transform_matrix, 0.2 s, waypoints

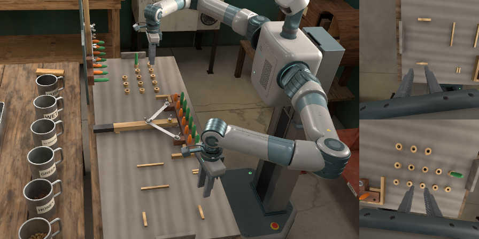R 555 -377 144, -1 0 -100, 0 -100 0, 30. L 517 513 181, 0 -1 -100, 19 -98 1, 34. Base. Camera 861 1321 1204, -21 -74 -64, -97 21 8
right matrix: 1.000 -0.001 -0.006 0.555 -0.001 -1.000 0.004 -0.377 -0.006 -0.004 -1.000 0.144; gripper: 0.030
left matrix: 0.982 0.189 0.001 0.517 0.189 -0.982 -0.007 0.513 -0.001 0.007 -1.000 0.181; gripper: 0.034
base: 0.000 0.000 0.000

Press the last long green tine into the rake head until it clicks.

right matrix: 1.000 -0.002 -0.001 0.583 -0.002 -1.000 -0.003 -0.439 -0.001 0.003 -1.000 0.137
left matrix: 0.982 0.189 0.000 0.517 0.189 -0.982 -0.007 0.513 -0.001 0.007 -1.000 0.180
